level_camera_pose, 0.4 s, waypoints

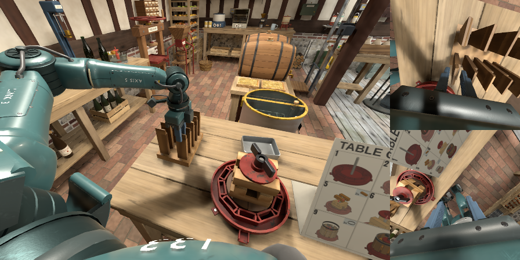R 347 161 31, 1 100 -1, 56 -1 -83, 52. L -52 374 413, 0 100 0, 33 0 94, 26. Base. Head 29 40. Camera 530, 0 64 76, 100 0 0
R587540258501600499556499417052 L487593353500600500533500594026 B500500500 E500500

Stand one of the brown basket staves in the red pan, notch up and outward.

L487593353500600500533500594000
